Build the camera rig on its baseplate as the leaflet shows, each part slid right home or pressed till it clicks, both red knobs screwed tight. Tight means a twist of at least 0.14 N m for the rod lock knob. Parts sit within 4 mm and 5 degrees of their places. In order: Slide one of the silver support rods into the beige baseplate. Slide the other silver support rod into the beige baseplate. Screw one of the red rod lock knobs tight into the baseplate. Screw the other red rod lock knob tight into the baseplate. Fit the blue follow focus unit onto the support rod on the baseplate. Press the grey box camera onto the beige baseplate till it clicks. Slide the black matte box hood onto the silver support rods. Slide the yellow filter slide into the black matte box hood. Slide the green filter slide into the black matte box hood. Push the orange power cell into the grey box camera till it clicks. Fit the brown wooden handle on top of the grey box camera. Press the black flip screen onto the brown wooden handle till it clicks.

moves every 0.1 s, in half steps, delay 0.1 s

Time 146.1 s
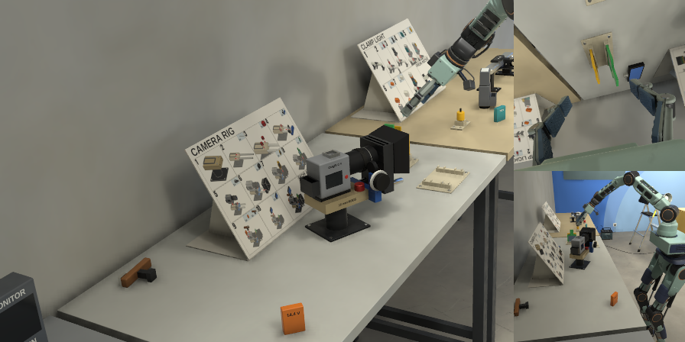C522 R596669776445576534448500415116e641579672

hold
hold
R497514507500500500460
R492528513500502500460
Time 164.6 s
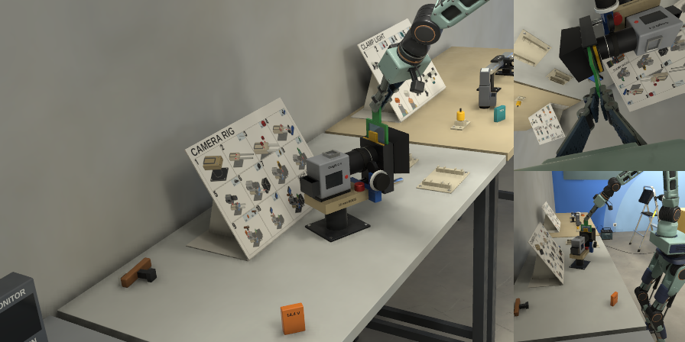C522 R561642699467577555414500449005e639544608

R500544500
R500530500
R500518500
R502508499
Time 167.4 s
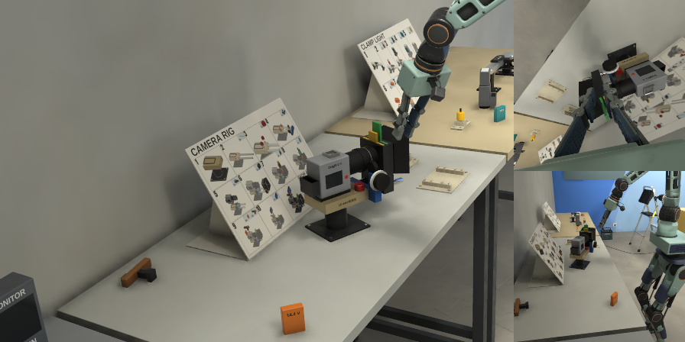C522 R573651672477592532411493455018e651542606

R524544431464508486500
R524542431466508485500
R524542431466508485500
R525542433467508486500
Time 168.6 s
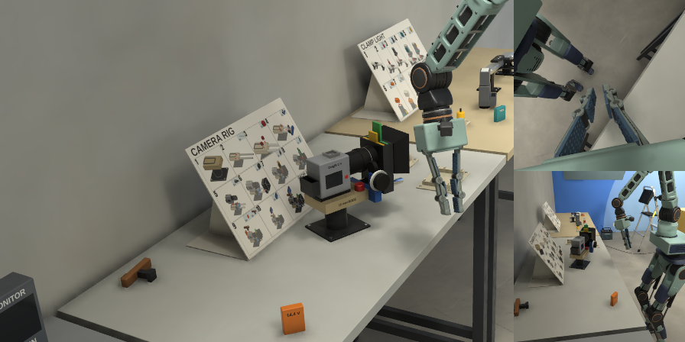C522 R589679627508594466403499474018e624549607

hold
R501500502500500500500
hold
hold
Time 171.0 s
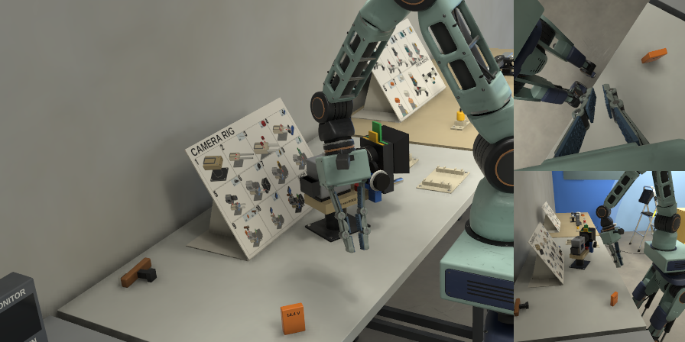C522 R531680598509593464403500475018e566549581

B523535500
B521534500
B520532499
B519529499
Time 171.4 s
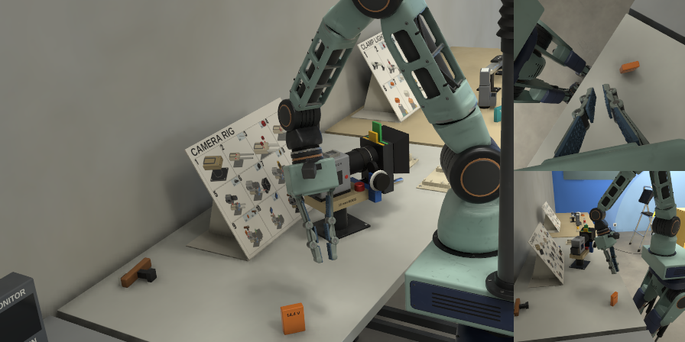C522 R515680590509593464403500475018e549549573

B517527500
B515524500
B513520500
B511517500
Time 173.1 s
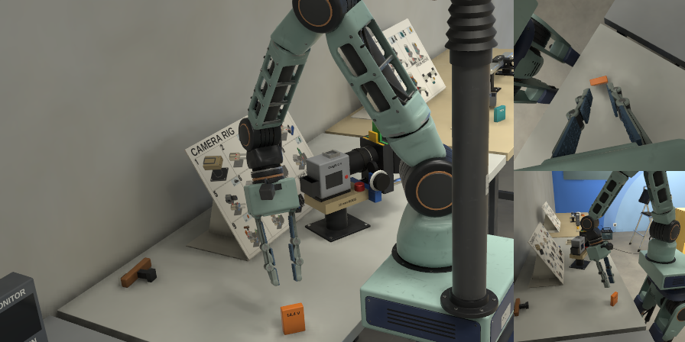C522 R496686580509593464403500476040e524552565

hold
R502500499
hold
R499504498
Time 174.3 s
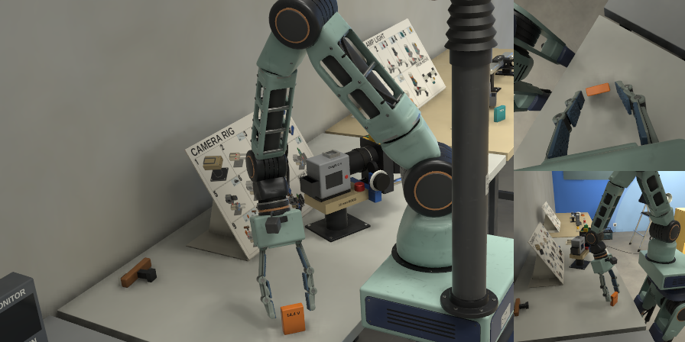C522 R497700576508593464403499476067e515557567

hold
hold
hold
hold
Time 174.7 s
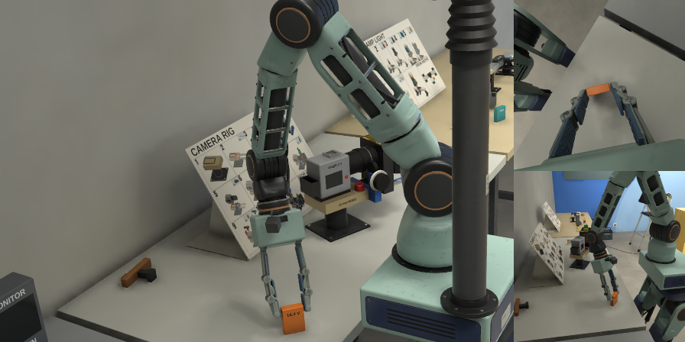C522 R497700576508593464403499476043e515557567

hold
hold
hold
R500476500
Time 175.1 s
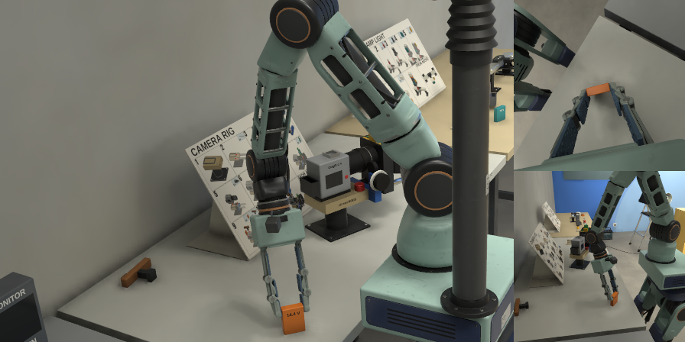C522 R497700576508593464403499476043e515557567

R499448503501496502500
R503428519502484503500
R507420543505472504500
R508428567506462506500
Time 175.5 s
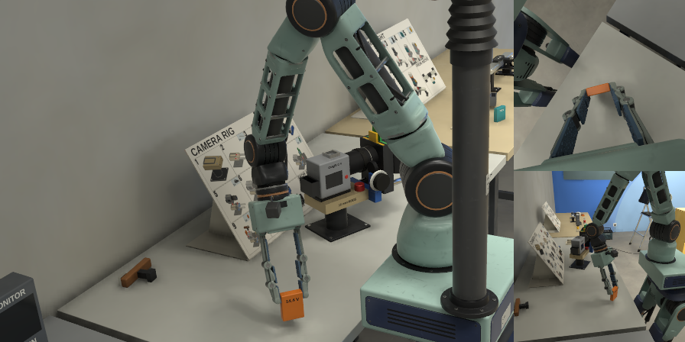C522 R498690577509593466404498471043e524552565

R512440583507456507500
R515452591509452506500
R515456594509450503500
R513458595509446503500
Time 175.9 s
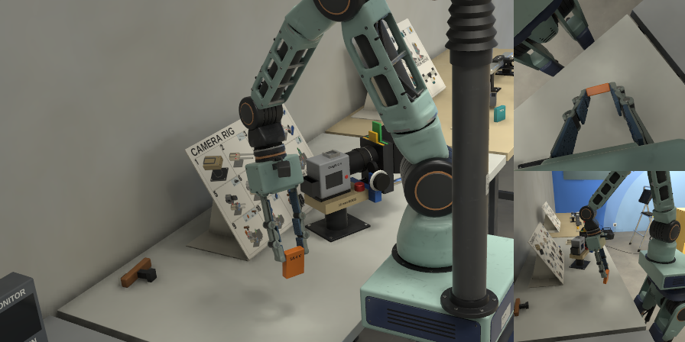C522 R500676594513596474418496442043e534547566

R514456596508442502500e500500507
R514456596507440500500
R513458595507440500500
R514458596506440498500
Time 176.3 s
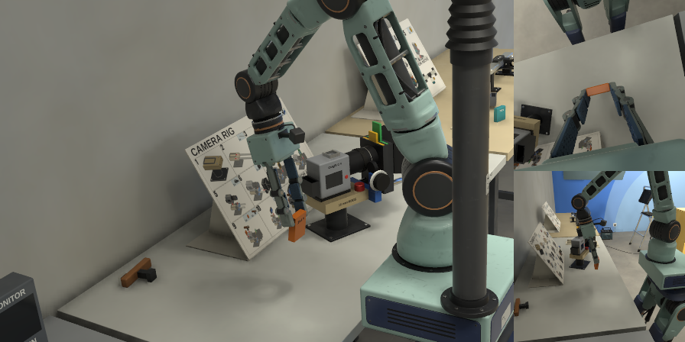C522 R503666615520597487450499414043e534547568

R516458595506440494500
R513458595504442492500
R512458593504442492500
R515456594503444491500
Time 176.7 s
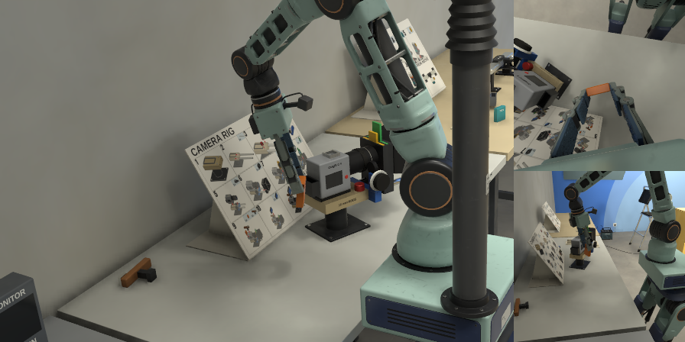C522 R507657636526597500493502400043e534548572

R516456595503448491500
R513460595501452490500
R513468595502454489500
R511500584502462489500
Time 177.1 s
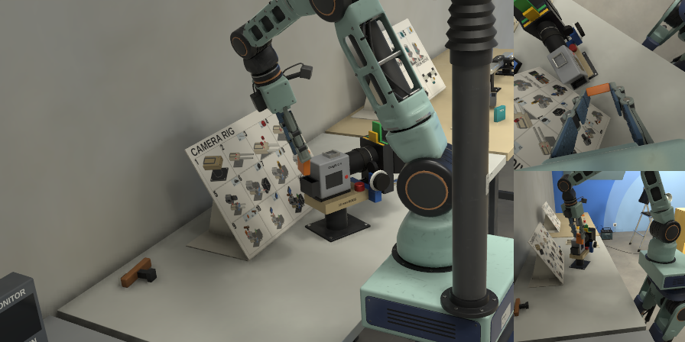C522 R510647657530595512532502405043e531550578

R510532568502468492500
R503554541501480494500
R501556512e475516509
R501536497
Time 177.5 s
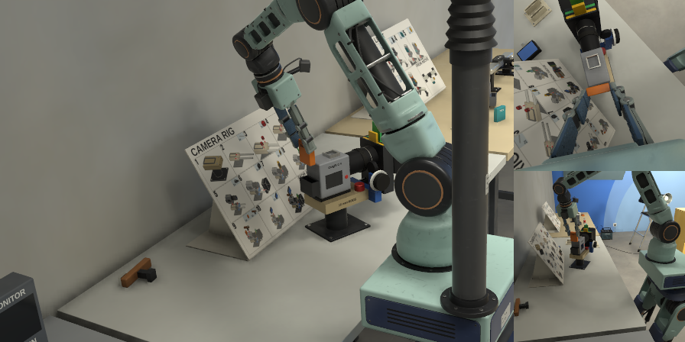C522 R512652672532593519553499415043e526555586

hold
hold
R499500498
hold
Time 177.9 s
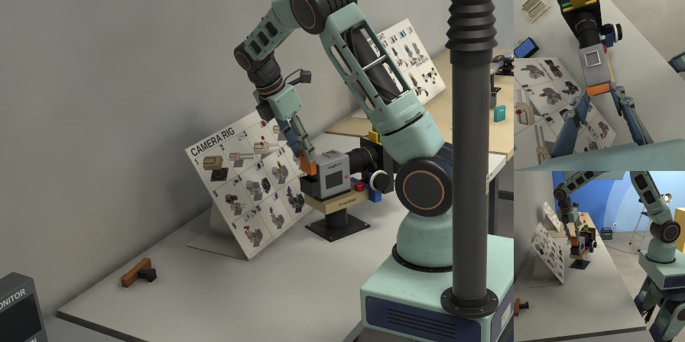C522 R512657672532592520553500416043e524556586

hold
R500502500
R500506500
R500510500498500501500
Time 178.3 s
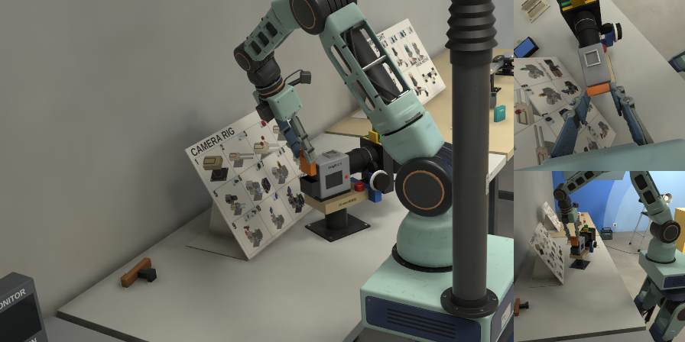C522 R512657672532593520553500415043e524556586

R502510499
R502510499
R500510500
R500512500
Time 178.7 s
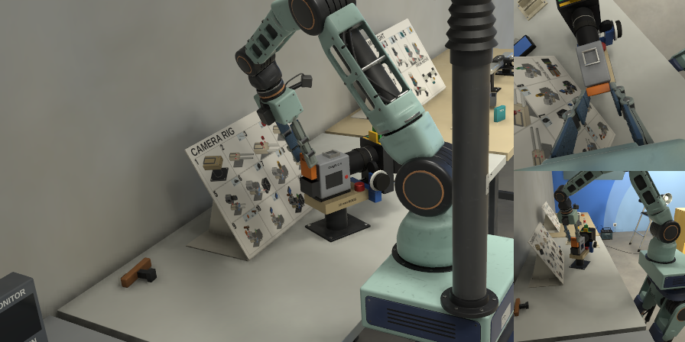C522 R512660672532593519553499415043e524557587

R500512500
R500510500
R500510500
R500508500
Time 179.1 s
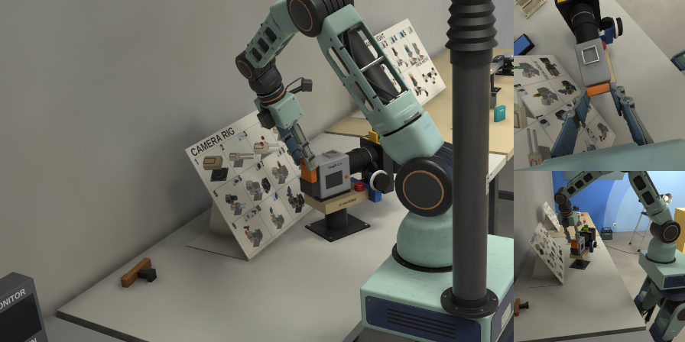C522 R512662672532593519553499415043e523557587

hold
hold
R500502500
R500514500
R500526500
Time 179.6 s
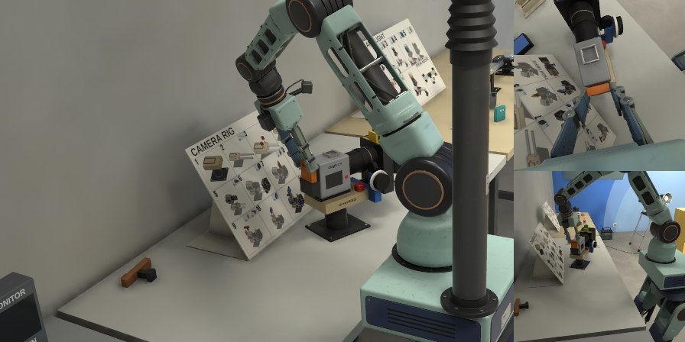C522 R512663672532593519553499415043e523558588

R500528500
R500522500
R500522500
R500522500498500501500
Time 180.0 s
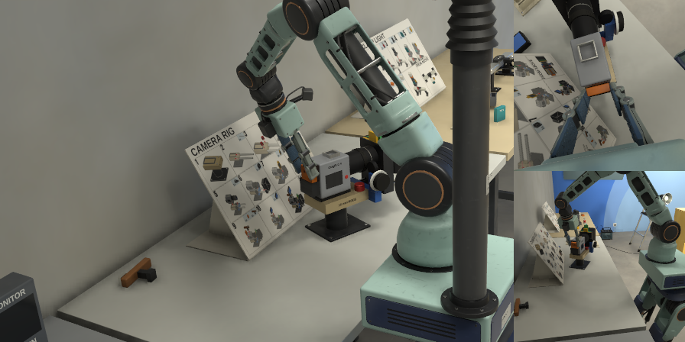C522 R512667672532593520553499415043e521559589

R500522500
R500524500
R500526500
hold
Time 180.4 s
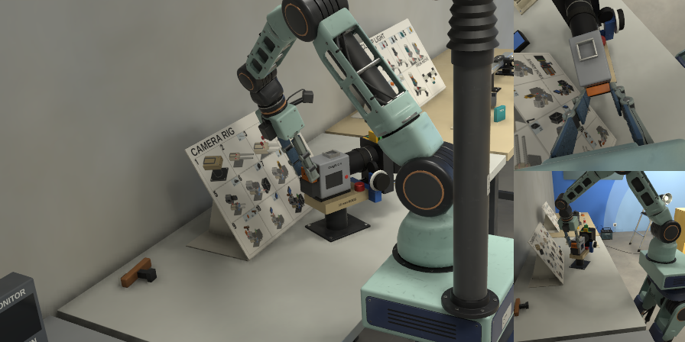C522 R512668672532593520553500415043e521560590

hold
R500518500
R500512500
R500504500500500500500
R500498500
R500496500
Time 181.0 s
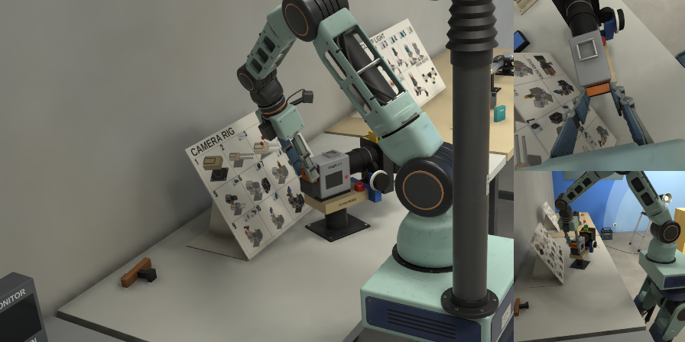C522 R512668672532593520553500415043e521559589

hold
hold
R500496500500500500519
hold
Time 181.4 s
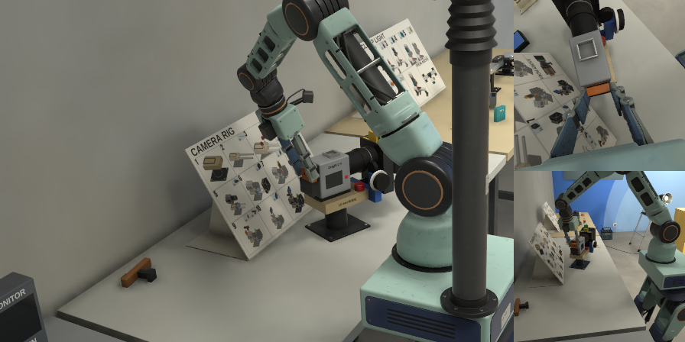C522 R512668672532593519553499415043e521559589

hold
hold
hold
hold
hold
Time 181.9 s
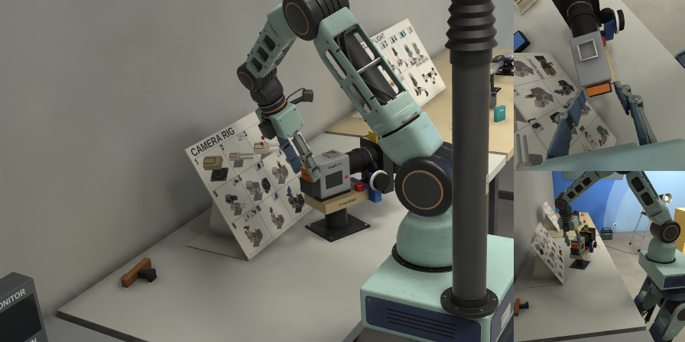C522 R512668672532593519553499415062e521559589

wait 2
R491476494
R479450487501504502500
R464440478507518507500
R451446473512534514500
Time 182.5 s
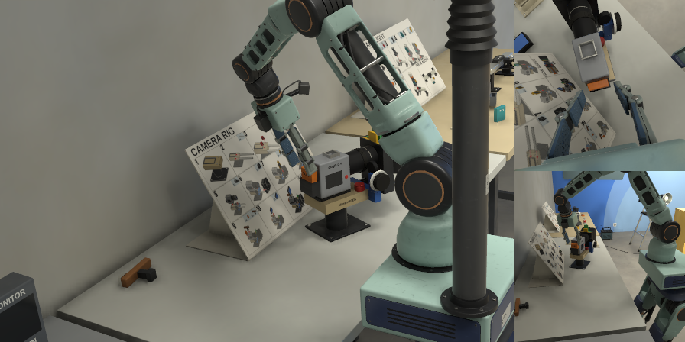C522 R509661670531593520551501414062e523557587

R442466471514548522500
R437488470517556525500
R438502469517558525500
R442506471515560526540e484502472
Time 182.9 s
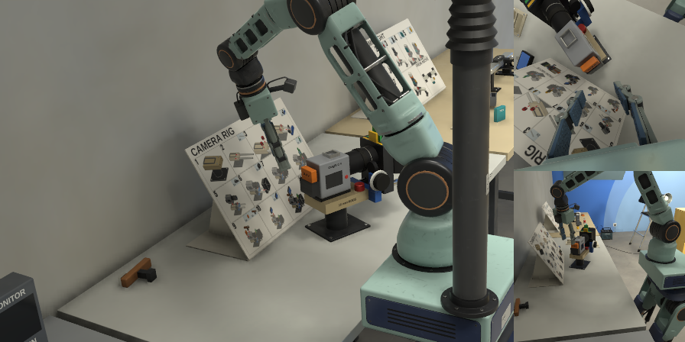C522 R496655663523595521514518403062e523555580

R446508474513560527540
R449510474511558527540
R452512475509558528540
R453514476509560528540
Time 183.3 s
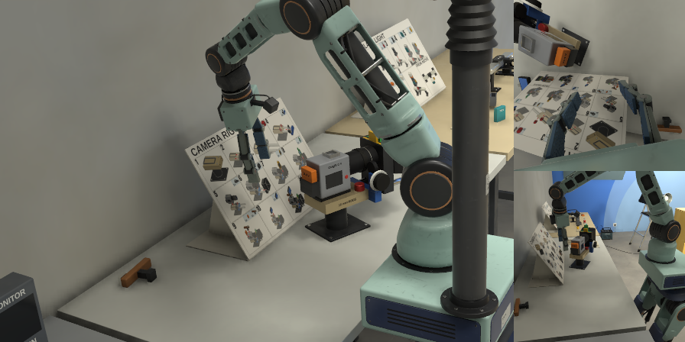C522 R484657657513597522467525409087e520555575

R454516478506560527537
R455518480505560528500
R458522480503560529500
R461524481502560528500
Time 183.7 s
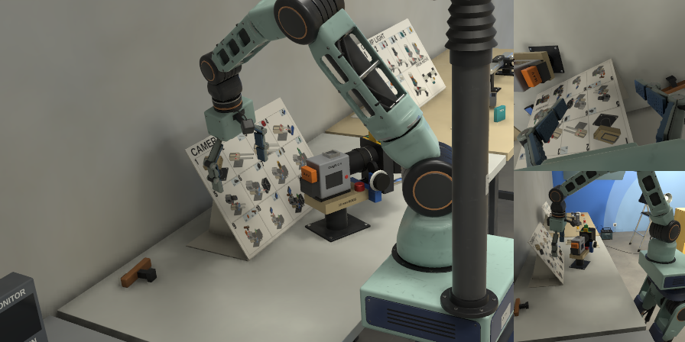C522 R474661652503597523426517436131e518556571

R459524482500560529500e481510479
R460526483498560530500
R461524485497560528500
R461522485495558528500
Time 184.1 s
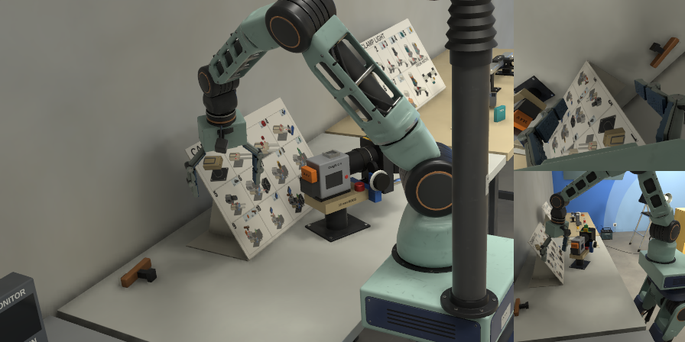C522 R465666648492597523403498476131e514558567

R458524485493558529500
R458522487493558529500
R458522487490560528500
R457522486488560529500
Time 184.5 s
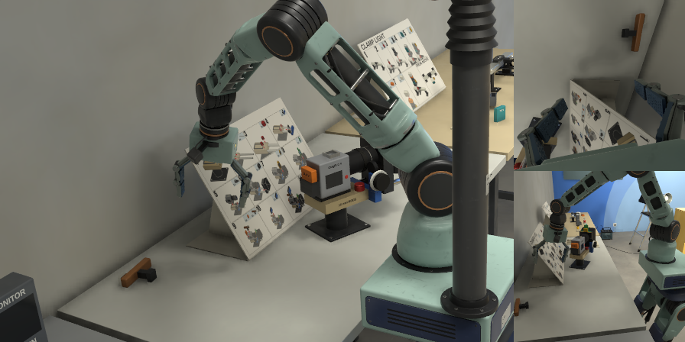C522 R456671645483596524405477521131e510561564

R457524486487558531500
R457522486486556529500
R455524487484556530500
R454524485483554528500
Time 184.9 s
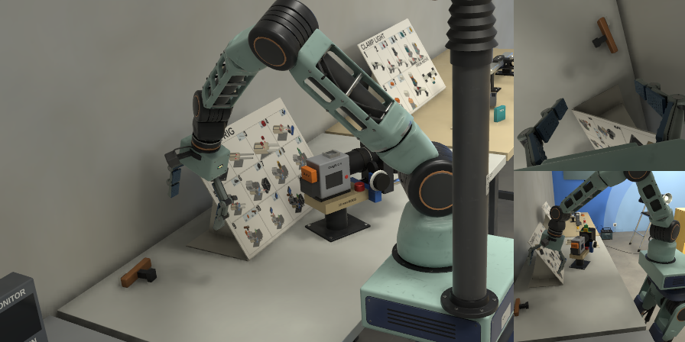C522 R446676642472593524431463562131e506564563

R455526487481556529500
R454526485478554529500e480518499
R454530485477554530500
R451532487477554530500
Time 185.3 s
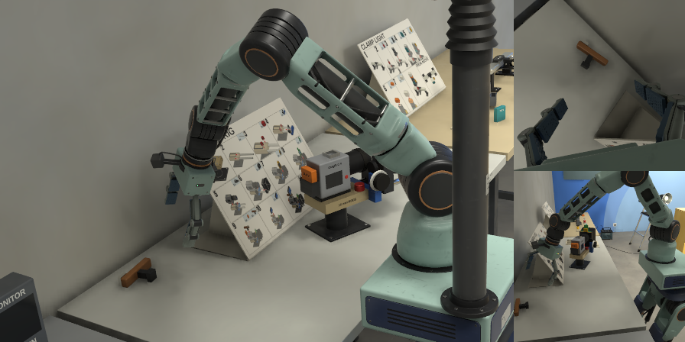C522 R436682639462590523472465589131e502568563

R451534487476554528500
R447536490474552529500
R445542493471550529500
R446548498473548528500
